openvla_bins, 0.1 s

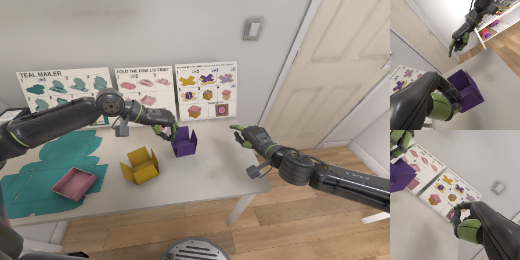R 174 44 566, -18 22 96, -26 -95 17, 0, tips 33 78 94, 29 110 122, 6 40 64, -10 37 59, -22 37 54. L -89 27 532, 18 66 73, -93 35 -9, 0, tips 14 -38 124, 24 -50 125, 5 -51 125, -10 -43 56, -22 -41 51. Base. Head 6 46. Camera 1372, 0 -69 -72

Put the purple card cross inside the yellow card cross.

127 128 128 128 128 128 0 128 128 128 128 128 128 128 128 128 128 128 128 128 128 128 127 128 128 128 128 128 0 128 128 128 128 128 128 128 128 128 128 128 128 128 128 128 125 139 138 128 128
